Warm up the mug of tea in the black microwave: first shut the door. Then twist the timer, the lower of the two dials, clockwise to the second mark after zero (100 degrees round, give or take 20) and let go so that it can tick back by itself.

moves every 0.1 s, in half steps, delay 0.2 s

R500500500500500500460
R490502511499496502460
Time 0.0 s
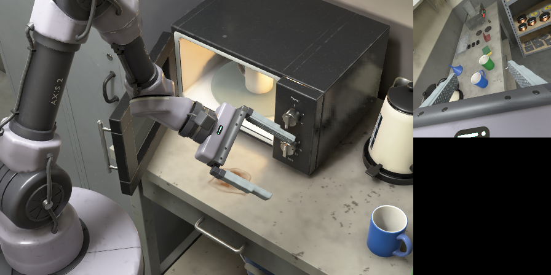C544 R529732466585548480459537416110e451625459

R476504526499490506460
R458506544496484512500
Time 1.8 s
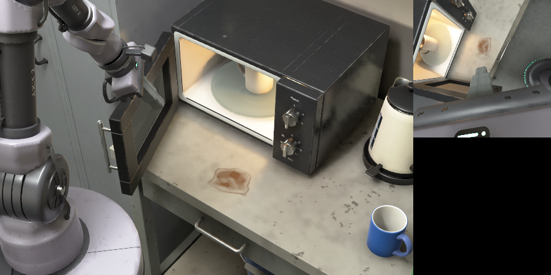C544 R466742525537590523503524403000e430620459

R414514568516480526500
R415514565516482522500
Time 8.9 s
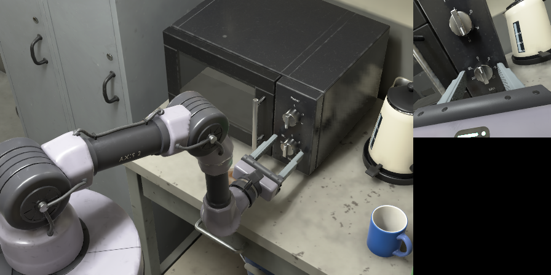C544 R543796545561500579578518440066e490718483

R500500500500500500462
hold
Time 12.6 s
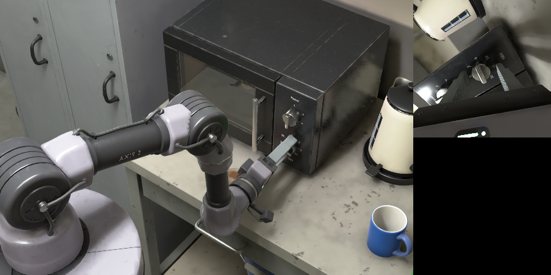C544 R542797544562501579472593522062e490717482

R446490430
R449486436
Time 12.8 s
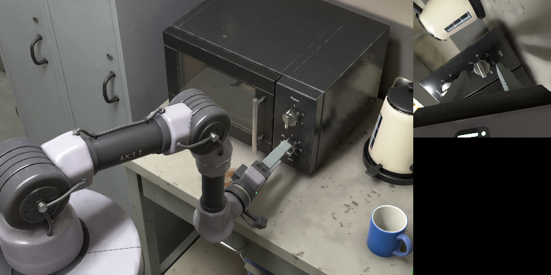C544 R537796538562501579471593521062e491716481

R462488451
R476490468
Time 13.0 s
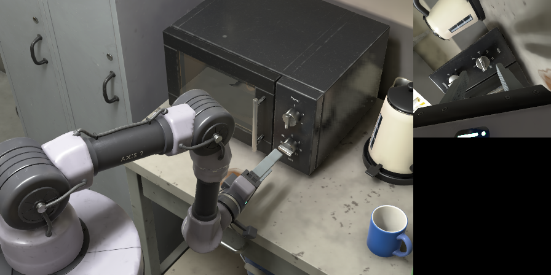C544 R531795530562501579471593521062e493714479

R488496483
hold
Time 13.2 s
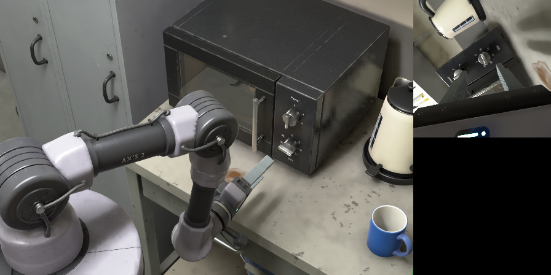C544 R526793524562501579471593521062e495714477

R500500500
hold
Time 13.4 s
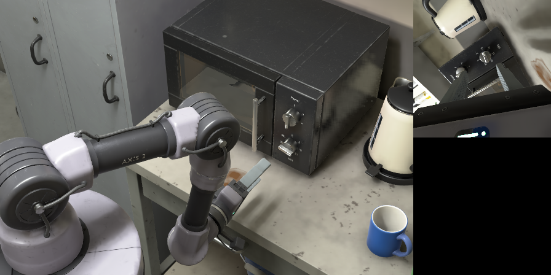C544 R525793522562501579471593521062e495714476

hold
hold
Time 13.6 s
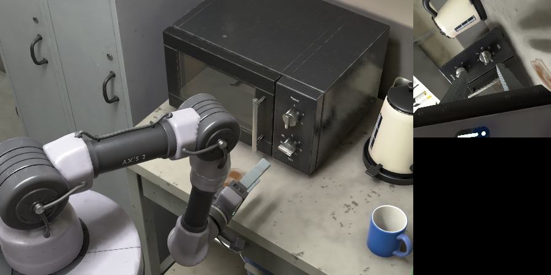C544 R525793522562500579471593522062e495714476

hold
hold
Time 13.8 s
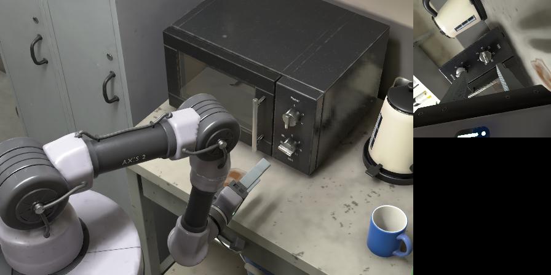C544 R525793522562500579472593522062e495714476

hold
hold
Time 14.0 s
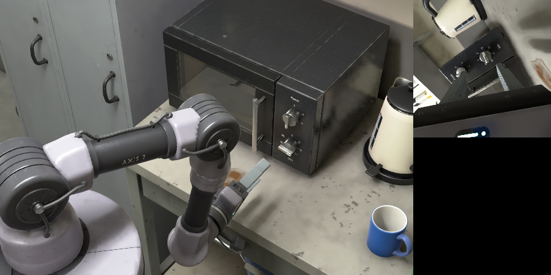C544 R525793522562500579472593522062e495714476

hold
hold
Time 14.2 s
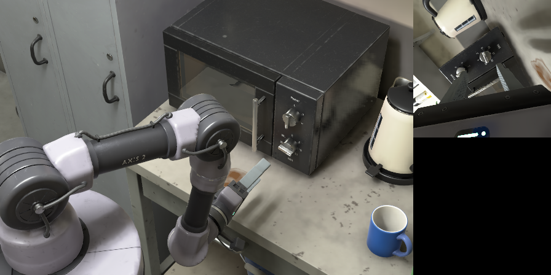C544 R525793522562500579472593522062e495714476

hold
hold
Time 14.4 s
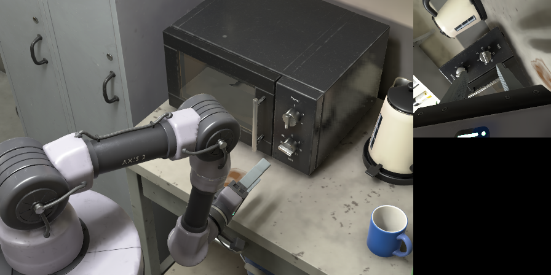C544 R525793522562500579472593522062e495714476

hold
hold
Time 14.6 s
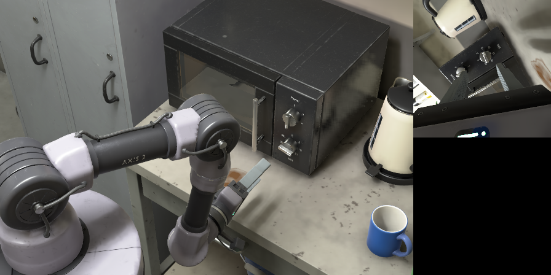C544 R525793522562500579472593522062e495714476

hold
hold
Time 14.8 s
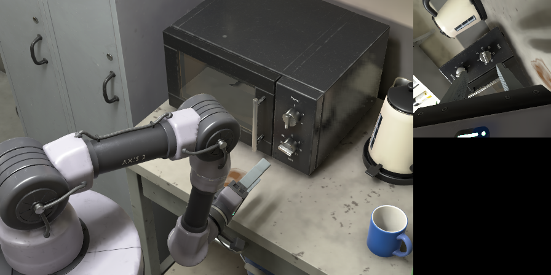C544 R525793522562500579472593522062e495714476

hold
hold
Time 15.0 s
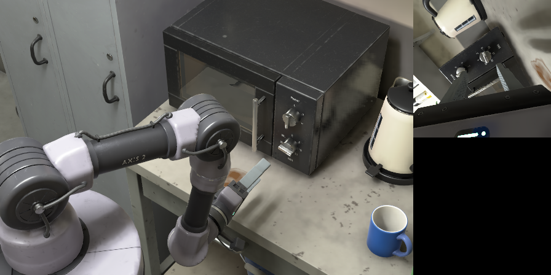C544 R525793522562500579472593522062e495714476

hold
hold
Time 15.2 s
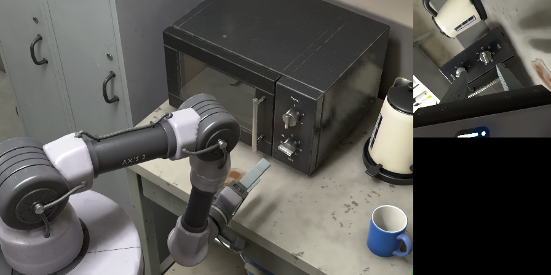C544 R525793522562500579472593522062e495714476

hold
hold
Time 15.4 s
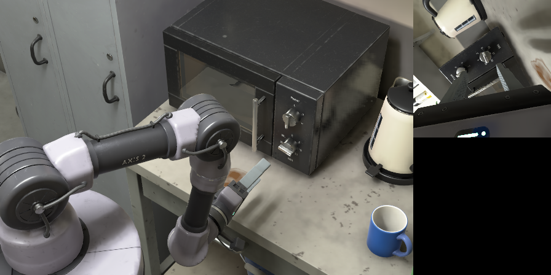C544 R525793522562500579472593522062e495714476

hold
hold
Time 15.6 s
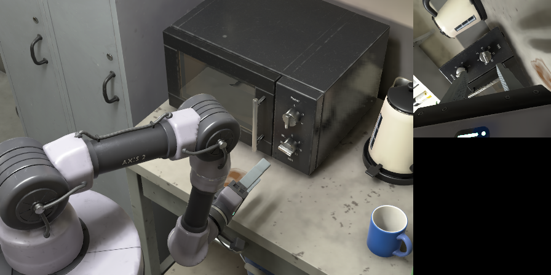C544 R525793522562500579472593522062e495714476

hold
hold
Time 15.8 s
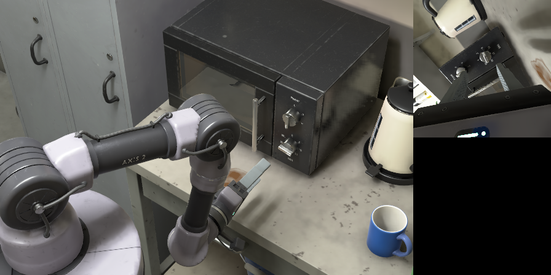C544 R525793522562500579472593522062e495714476

hold
hold
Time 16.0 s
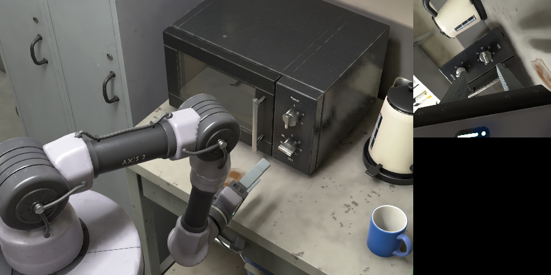C544 R525793522562500579472593522062e495714476

done
